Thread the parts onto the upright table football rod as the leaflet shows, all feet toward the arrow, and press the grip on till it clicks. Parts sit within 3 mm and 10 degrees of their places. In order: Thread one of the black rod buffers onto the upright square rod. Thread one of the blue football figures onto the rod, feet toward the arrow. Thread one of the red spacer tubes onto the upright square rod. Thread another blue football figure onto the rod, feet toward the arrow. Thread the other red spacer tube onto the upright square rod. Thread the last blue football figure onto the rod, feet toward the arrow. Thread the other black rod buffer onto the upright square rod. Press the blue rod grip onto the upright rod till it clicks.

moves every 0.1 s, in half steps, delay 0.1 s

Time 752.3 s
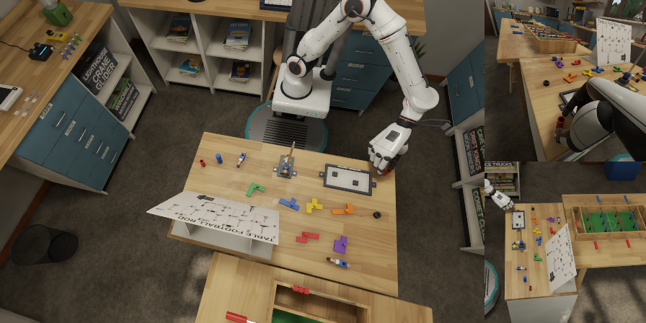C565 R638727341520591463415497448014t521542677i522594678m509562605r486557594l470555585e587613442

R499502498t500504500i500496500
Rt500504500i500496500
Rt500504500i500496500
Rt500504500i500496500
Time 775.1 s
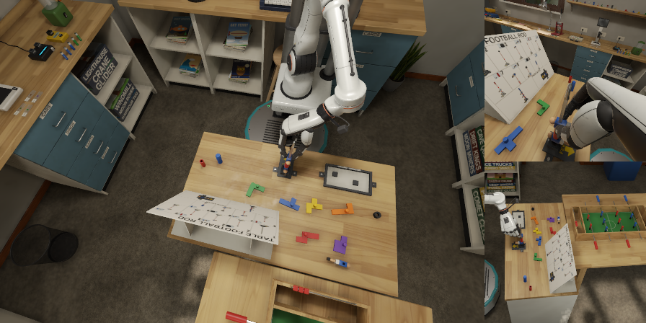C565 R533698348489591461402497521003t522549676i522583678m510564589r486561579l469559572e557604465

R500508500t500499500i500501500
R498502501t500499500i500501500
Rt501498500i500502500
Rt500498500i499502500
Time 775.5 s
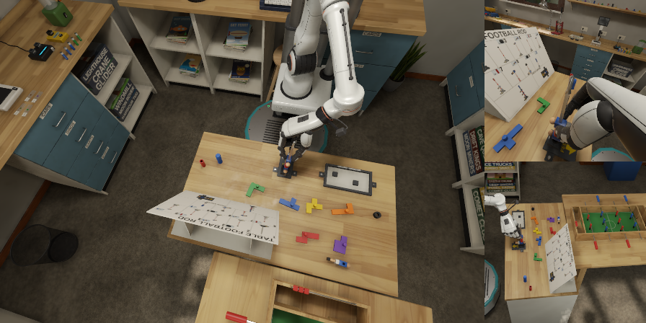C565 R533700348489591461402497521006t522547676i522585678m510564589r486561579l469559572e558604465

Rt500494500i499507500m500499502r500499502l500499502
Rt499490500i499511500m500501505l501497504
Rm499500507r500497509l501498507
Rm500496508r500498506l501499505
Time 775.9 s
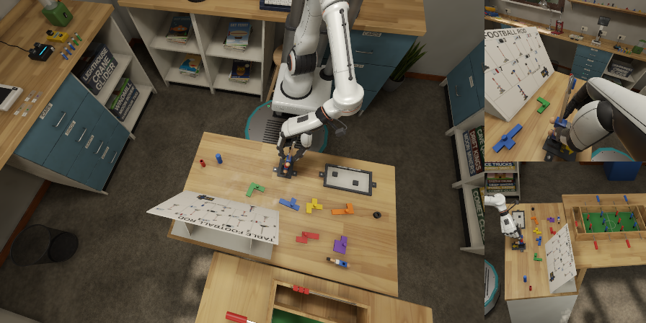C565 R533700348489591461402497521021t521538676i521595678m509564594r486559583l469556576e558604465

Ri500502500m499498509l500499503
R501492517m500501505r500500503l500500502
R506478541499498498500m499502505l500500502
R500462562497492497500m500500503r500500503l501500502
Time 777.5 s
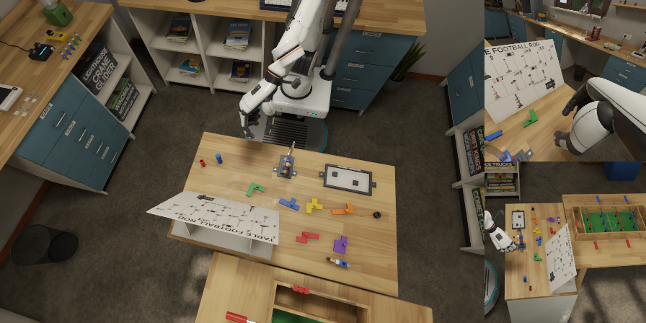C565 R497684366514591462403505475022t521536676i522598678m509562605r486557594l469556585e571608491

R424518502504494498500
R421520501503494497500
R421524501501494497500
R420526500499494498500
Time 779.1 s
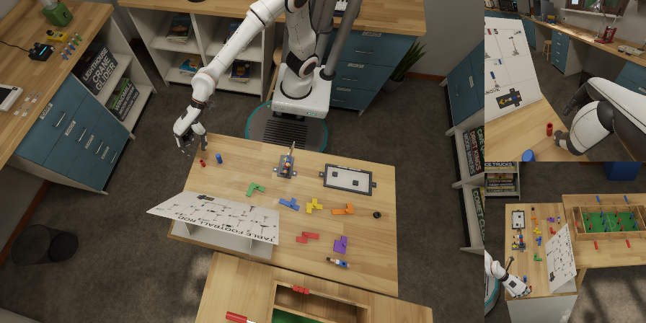C565 R434714363515590459407498462022t521536676i522598678m509562605r486557594l469556585e532609453

hold
hold
hold
R504500498
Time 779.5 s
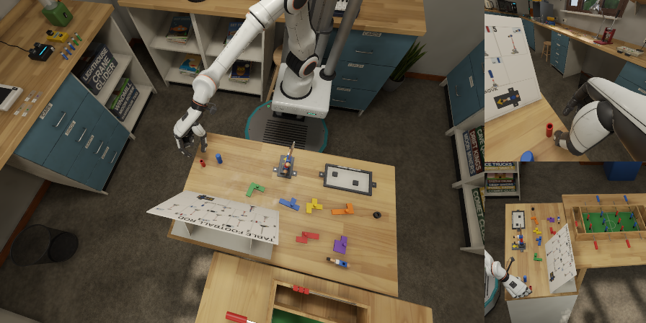C565 R434714363514590459407498463022t521536676i522598678m509562605r486557594l469556585e532609453

R506500499
hold
hold
hold
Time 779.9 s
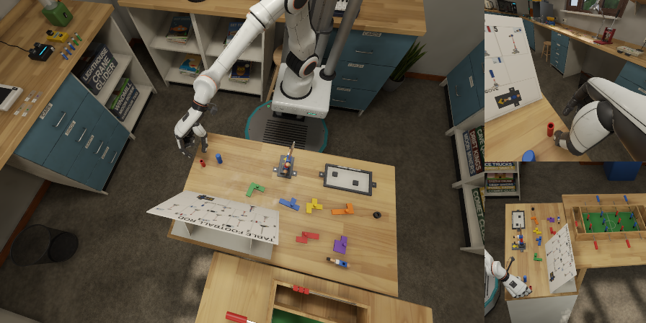C565 R435714363514590459407498463022t521536676i522598678m509562605r486557594l469556585e532609453

R507520490
R511540482t500501500i500498500
R511550477t500503500i500496500
R510544480i500496500
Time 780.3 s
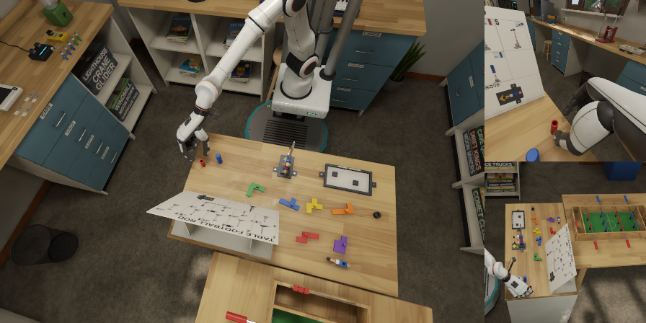C565 R437722359515590459407498463020t521538676i522595678m509562605r486557594l469556585e529610450

R509536482t500503501i500495500
R508524488t500503501i500495500
R506514493t500503500i500495500
R504504498t500505500i500495500
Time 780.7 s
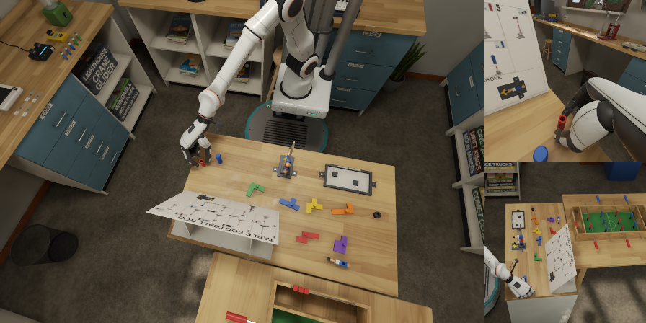C565 R438728356514590459407498463014t522541677i522590678m509562605r486557594l469556585e527612447

Rt500505500i500495500
Rt500504500i500495500
Rt500505500i501495500
Rt500505500i501495500
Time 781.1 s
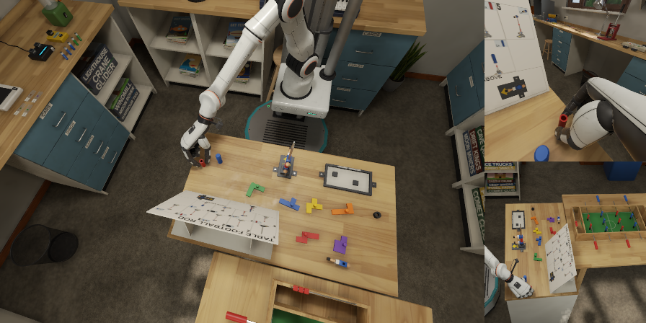C565 R438728356514590459407498463006t522546677i522585678m509562606r486557594l469556585e527612447

Rt500501500i500499500
Rt500505498i500494498m500500499r500500498l501500499
Rt501511496i502488496m500499495r500500496l501500496
R499498503t501515495i502485495r500500496
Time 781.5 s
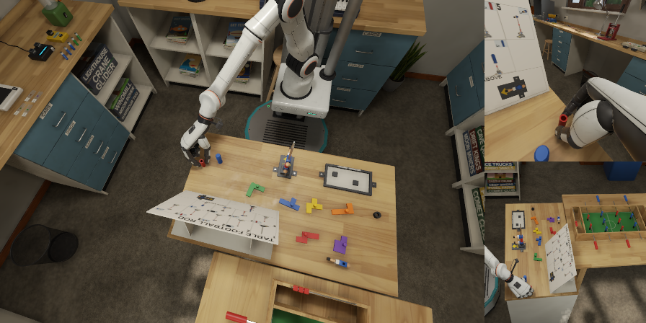C565 R438728356514590459407498463003t521548676i523583678m509562603r486557591l470556582e527612447

Rm500500495r500500496l501501496
Rt501514496i502485495m500500495r500500496l501501496
Rt502514496r500500496
Rm500500496r500501496l500501497
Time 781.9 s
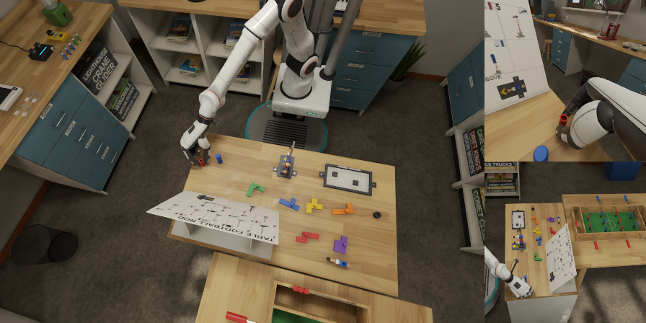C565 R438728357514590459407498463003t521548676i523582678m509562598r486557587l470557578e527612447

R504488500m500500496r500501496l500501497
R510468498498496501500
R520444495496492502500m500500496r499501496l500501497
R532424494495488503500m500500496l500501497
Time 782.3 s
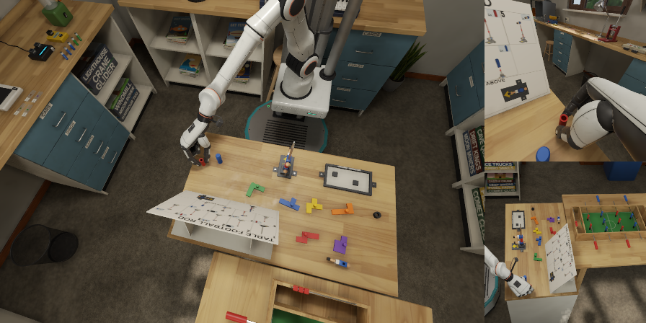C565 R440721356515589458408497460003t521548676i523582678m509562594r486558583l470558575e530610449

R547414491496486502500
R556412492497484499500m500501497r500502499l500501499
R564414490497482499500
R569420492500482500500
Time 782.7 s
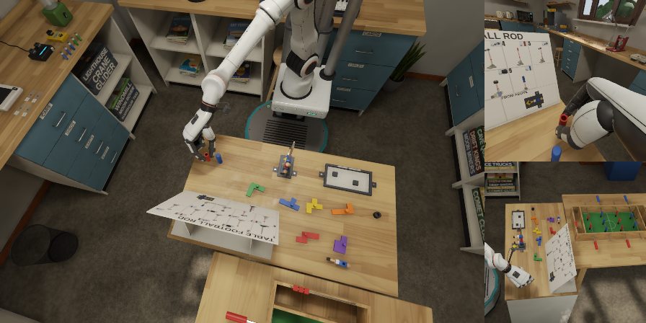C565 R451703354518589457413494451003t521548676i523582678m509563589r486559580l469560573e542606457

R576424493502482499500m500501499r499502499
R582428495503484497500
R584432496505484496500
R587434497505484497500
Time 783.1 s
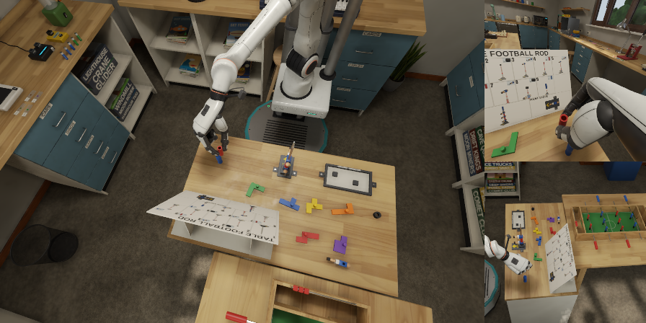C565 R471685352524589462420495440004t521548676i523582678m509564589r485561580l469560572e554604465

R590438498505486497500
R591440497505486497500
R591442497505486497500
R591440495504486498500
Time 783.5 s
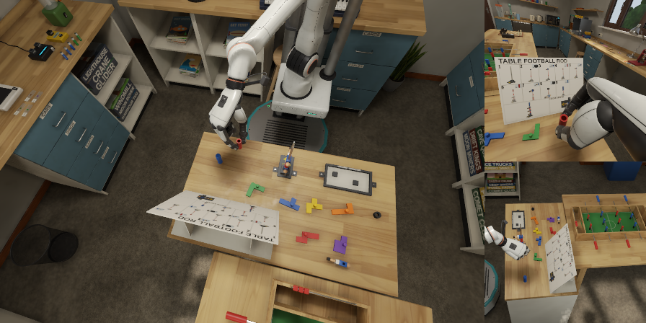C565 R489674352526590467425497434004t521548676i523582678m509564589r485561580l469560572e563604474

R591442495504486498500
R591442497502486499500
R593442496501486497500
R591442495498486496500
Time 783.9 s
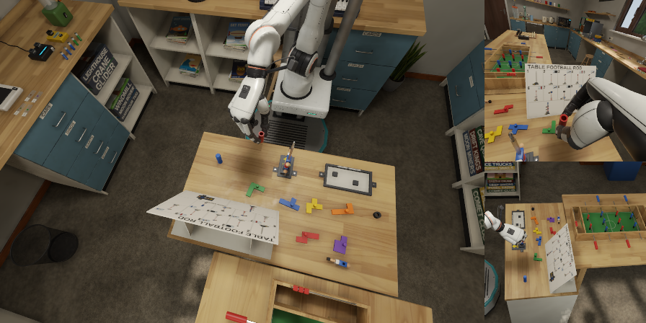C565 R509661351529591470431498427004t521548676i523582678m509564589r485561580l469560572e568606484

R582446495498486496500
R568454495498488496500
R547470496498490496500
R521486497
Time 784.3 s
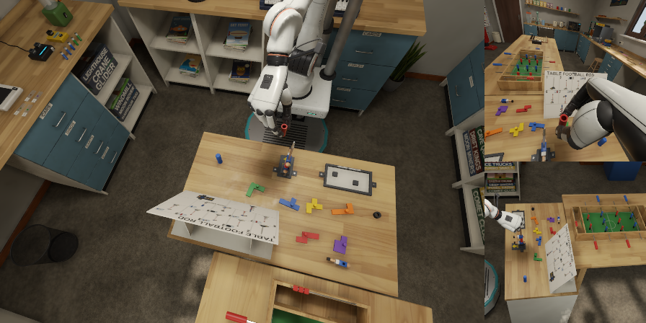C565 R524652350532590471438497422004t521548676i523582678m509564589r485561580l469560572e568607489

hold
hold
R498500501499500498500
R508502498t503514496
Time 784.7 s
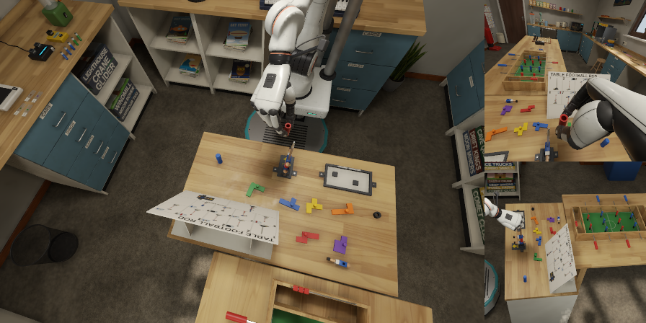C565 R524652350533590471438498422004t521548676i523582678m509564589r485561580l469560572e568607489

R524506491
R535508486
R537508485
R527512487
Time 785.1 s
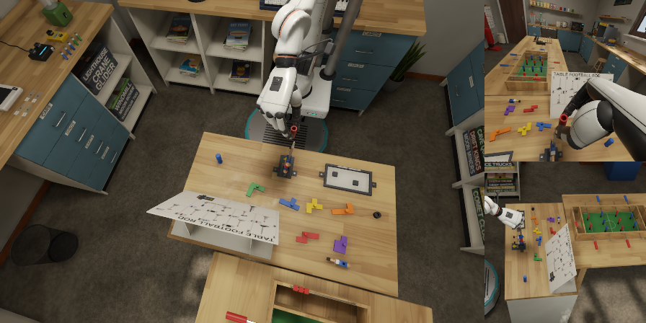C565 R531653347533590471438498422004t522548676i523582678m509564589r485561580l469560572e566607490

R509518491
R496520491
R492522493
R494522496
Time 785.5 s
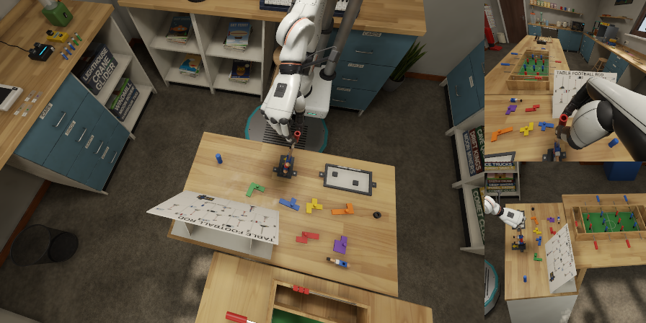C565 R532658345533590472438498422004t522548676i523582678m509564589r485561580l469560572e565607489

R498520501
R501522502
R501532502
R500542500
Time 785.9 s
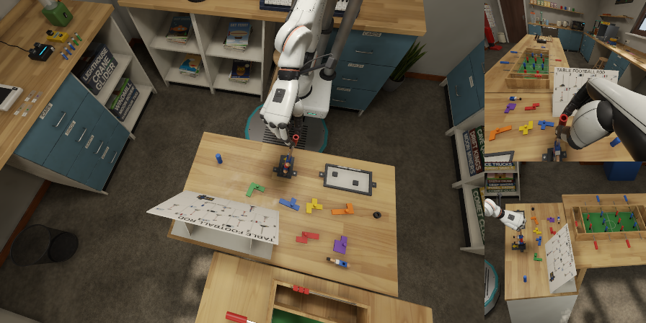C565 R532663345533590471438498422004t522548676i523582678m509564589r485561580l469560572e565607489

R498546501
R499554503
R499570503
R500578500
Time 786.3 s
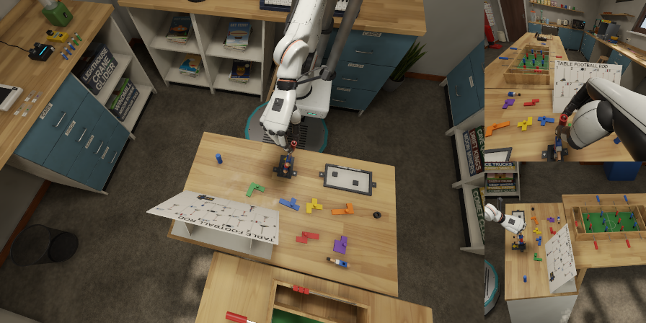C565 R532676345533590472438498421004t522548676i523582678m509564589r485561580l469560572e565606488

R500576500
R499562503
R499548503
R498530501t501507498i501493498
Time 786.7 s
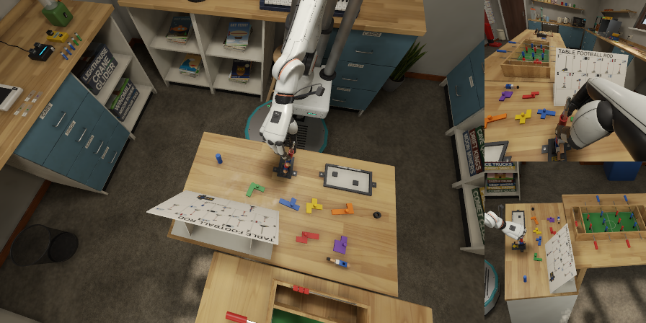C565 R532690345533590472438498421004t522548676i523582678m509564589r485561580l469560572e564606485

R498514501t499500500i500499500
Rt500499500i500501500
Rt500499500i500502500
Rt501498500i500502500
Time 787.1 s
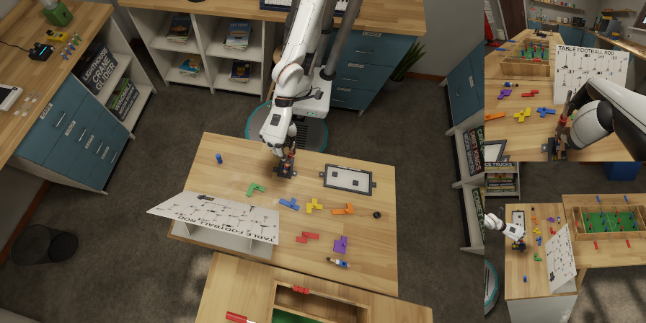C565 R531692345533590471438498422007t522546677i523584678m509564589r485561580l469560572e564605484

R500500500t500498500i499503500
Rt500492500i499510500m500498506r500499502l501497503
Rt500491500i499512500m500499506r500497509l500498504
Rm499498511r500499507l501497508
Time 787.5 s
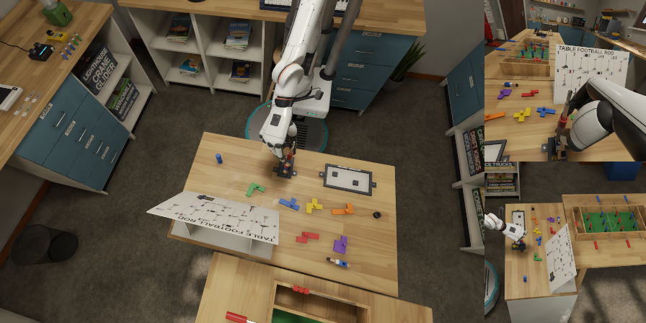C565 R531692345533590471438498422018t522539677i522593678m510563593r486559583l469558575e564605484

R498500501t500497500m499500507r500499504l501499505
Rm499501506r500500503
Rm500500503r500500503l500500502
Rm500500503r500500503l500500502
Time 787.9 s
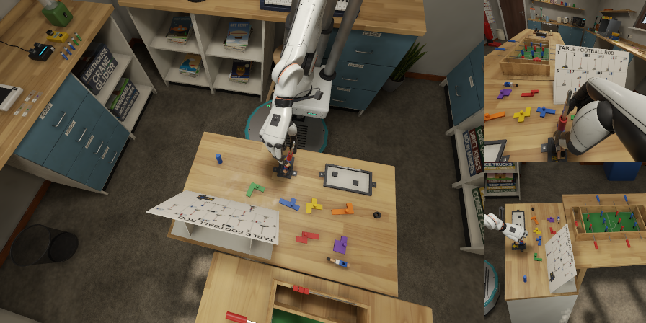C565 R531693345533590471438498422023t522536677i522598678m509562601r486558589l469556580e564605484

Rm500500503r500500503l500500502
R496498502m500500503r500500503l501500502
R477488513m500500503r500499502l501500502
R456476523502502499500r500499502
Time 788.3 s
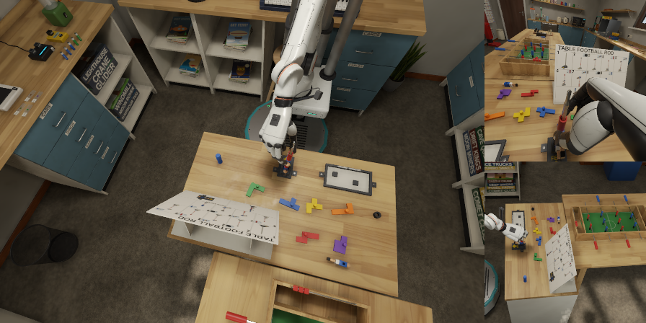C565 R529692346533590471438498422023t522536677i522598678m509562605r486558593l469556583e564606484

R434468511505508497500l501499501
R421466486510514498500
R434476449513514499500
R458488418511512499500
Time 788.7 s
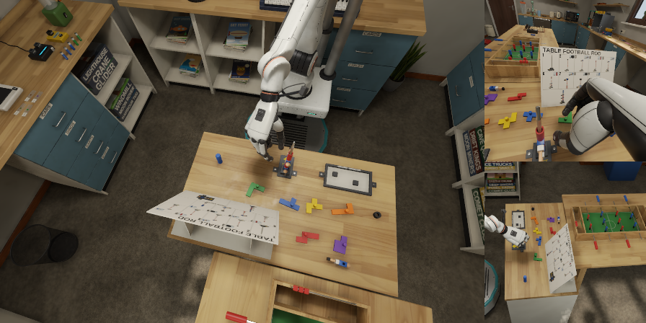C565 R515685344533591474432504427023t522536677i522598678m509562605r486557594l470555584e562604476

R487498400510508502500
R508500395506502504500
R526502395502498504500
R538504401499494503500
